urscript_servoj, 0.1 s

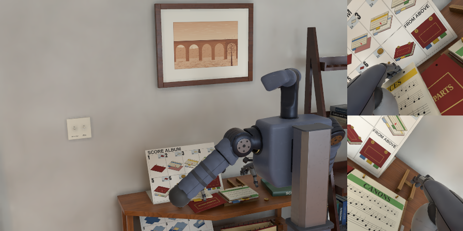R joints 35 24 -67 121 3 -94 70, 445 -23 101, 9 5 -99, 100 3 9, 96, tips 15 -34 109, 21 127 110, 4 128 111, -13 128 107, -30 123 86. L joints 2 52 -27 126 14 -68 50, 448 267 69, 8 3 -100, -100 -2 -8, 96, tips 16 27 114, 21 -114 119, 4 -112 122, -12 -114 117, -28 -106 101. Torso joints 729. Base. Camera -1315 902 886, 94 -27 -20, -28 -96 -3
servoj([0.6053, 0.4136, -1.1692, 2.1171, 0.0565, -1.6322, 1.2153]) # right
rq_move(0) # right
set_thumb([0.015, -0.034, 0.109]) # right
set_index([0.021, 0.127, 0.110]) # right
set_middle([0.004, 0.128, 0.111]) # right
set_ring([-0.013, 0.128, 0.107]) # right
set_little([-0.030, 0.123, 0.086]) # right
servoj([0.0329, 0.9070, -0.4786, 2.2038, 0.2374, -1.1849, 0.8685]) # left
rq_move(0) # left
set_thumb([0.016, 0.027, 0.114]) # left
set_index([0.021, -0.114, 0.119]) # left
set_middle([0.004, -0.112, 0.122]) # left
set_ring([-0.012, -0.114, 0.117]) # left
set_little([-0.028, -0.106, 0.101]) # left
set_torso([0.729])
set_base([0.000, 0.000, 0.0000])

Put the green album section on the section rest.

servoj([0.6180, 0.2669, -1.2125, 1.9996, 0.0238, -1.6581, 1.2329]) # right
set_thumb([0.015, -0.033, 0.109]) # right
set_index([0.021, 0.126, 0.110]) # right
servoj([-0.0294, 1.0098, -0.4048, 2.1557, 0.3049, -1.0678, 0.8771]) # left
set_thumb([0.014, 0.026, 0.115]) # left
set_index([0.021, -0.104, 0.123]) # left
set_middle([0.003, -0.105, 0.124]) # left
set_ring([-0.012, -0.112, 0.118]) # left
set_base([0.000, 0.000, -0.0003])
